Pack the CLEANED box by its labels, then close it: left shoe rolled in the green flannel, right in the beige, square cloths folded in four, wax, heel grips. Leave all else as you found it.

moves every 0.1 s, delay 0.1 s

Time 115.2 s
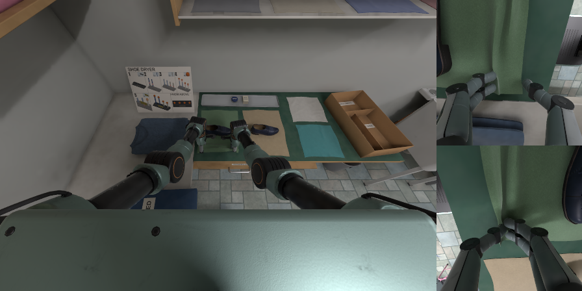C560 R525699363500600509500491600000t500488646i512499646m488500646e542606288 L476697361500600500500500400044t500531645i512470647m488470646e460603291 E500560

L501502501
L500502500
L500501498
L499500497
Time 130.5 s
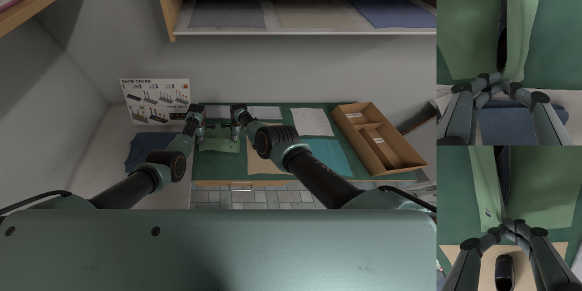C560 R525686372500600500500500600000t500488646i512499646m488500646e543588304 L477683367500600500500500400000t500496642i512480645m488481646e461602291 E500560

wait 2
Rt500527485i500482490m500482489 L499499499i500514495
Rt500519490i500492494m500491494 Lt500493495i500510497m500515495
Rt500502497i500510499m500509499 Lt500512502i500503500m500504499
Rt500489499i500521500m500517500 Lt500522503i500498501m500497500
Rt500486500i500521501m500521501 Lt500525503i500496501m500494500
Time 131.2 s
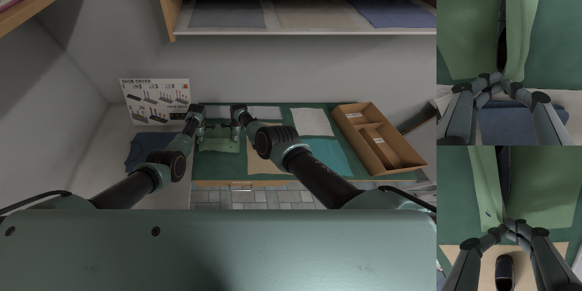C560 R525686371500600500500500600000t500489645i512502645m488502646e543588304 L477683367500600500500500400000t500499642i512481645m488482646e461602292 E500560

Ri500518501m500518501 Lt500520502m500493501
Rt500495501i500508501m500510501 Lt500510501
Rt500499500m500503500 Lt500503500m500499500
Li500499501
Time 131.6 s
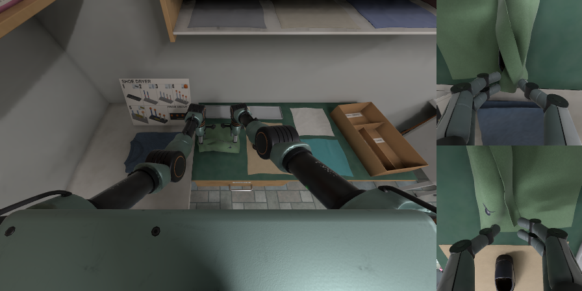C560 R525687371500600500500500600030t500476646i512523646m488523647e543588304 L477683367500600500500500400029t500524645i512478646m488477647e461602292 E500560

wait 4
R500495498 L499497499
R500492499e500506496 L498495500
R501488499e499517488 L497491501
R502485498e499522484 L496489502
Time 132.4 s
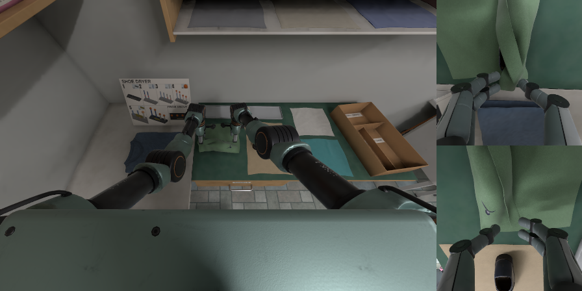C560 R525685372500600500500500600030t500476645i512523647m488523647e542588304 L476682367500600500500500400030t500524645i512477647m488477646e461602292 E500560

R502480498e499517487 L495486502
R502478498 L495484502
R502477498 L497482501
R502478498 L498483501
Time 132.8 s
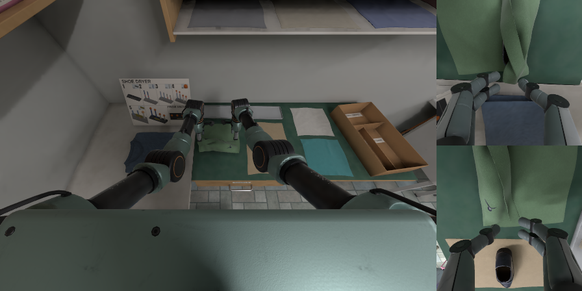C560 R525679372500600500500500600030t500476645i512523647m488523647e542597297 L475677369500600500500500400030t500524645i512477647m488477646e460602292 E500560

R502479498 L500482501
R501482498 L500484501
R501487498 L500488499
R500490499 L500491499
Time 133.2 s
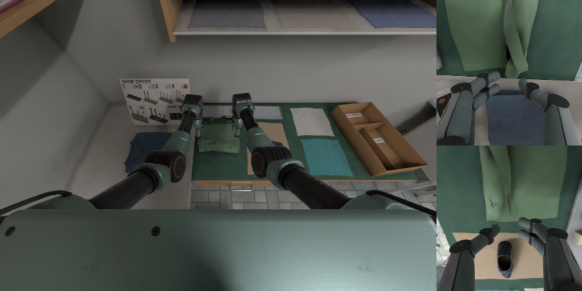C560 R526671372500600500500500600030t500476645i512523647m488523647e541600294 L474671370500600500500500400030t500524645i512477647m488477646e461603291 E500560

R500494498 L500494499
hold
hold
hold
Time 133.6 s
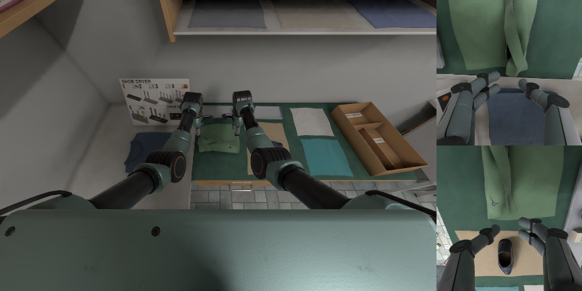C560 R526668372500600500500500600030t500476645i512523647m488523647e541601293 L474668370500600500500500400030t500524645i512477647m488477646e461603291 E500560

hold
R500499499
hold
R500499499
R500499499
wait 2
B503500500
B511500500
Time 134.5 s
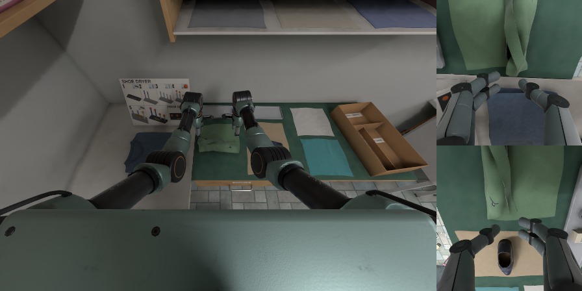C560 R526669372500600500500500600030t500476645i512523647m488523647e541600294 L474668370500600500500500400030t500524645i512477647m488477646e461603291 E500560

B523500500
B535499500
B545499500
B551499500
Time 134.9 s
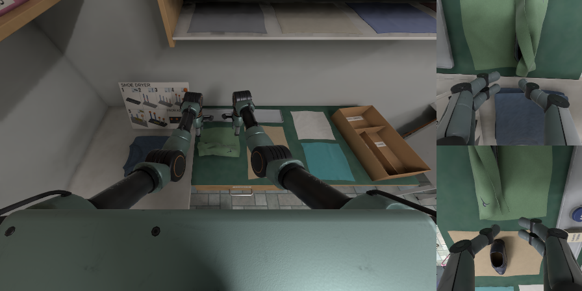C560 R526668374500600501500499600030t500476645i512523647m488523647e541600295 L474668371500600500500500400030t500524645i512477647m488477646e461602292 E500560

B555500500
B554500500
B550500500
B543499500
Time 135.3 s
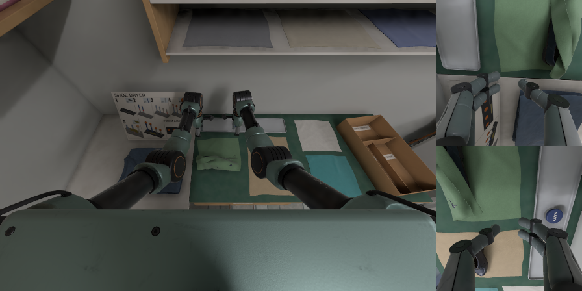C560 R526669372500600500500500600030t500476645i512523647m488523647e541600290 L474669370500600500500500400030t500524645i512477647m488477646e461602288 E500560

B533499500
B521499500
B510500500
hold
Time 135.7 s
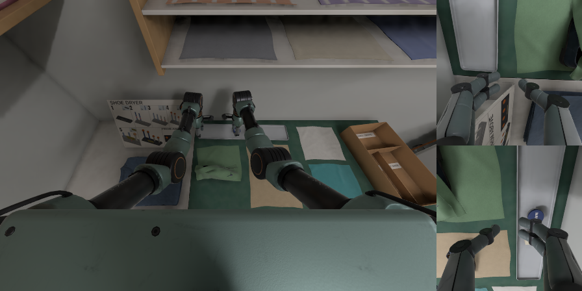C560 R526669371500600500500500600030t500476645i512523647m488523647e540600291 L474669369500600499500499400030t500524645i512477647m488477646e461603288 E500560

hold
hold
hold
hold
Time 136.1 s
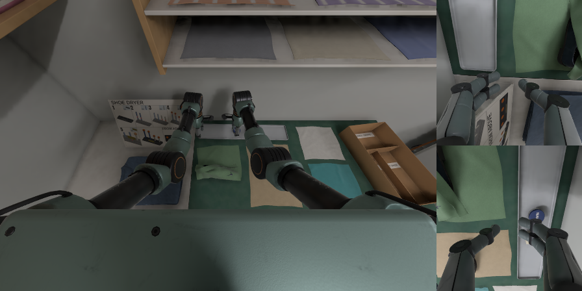C560 R526668373500600500500500600030t500476645i512523647m488523647e541601295 L474668370500600500500500400030t500524645i512477647m488477646e461603292 E500560

hold
hold
hold
hold
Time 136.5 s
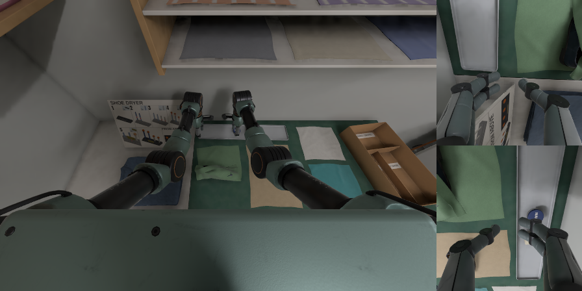C560 R526669372500600500500500600030t500476645i512523647m488523647e541600293 L474669370500600500500500400030t500524645i512477647m488477646e461602291 E500560

hold
R500502498 L500502498
R500506497 L501506497
R500510494 L501510495
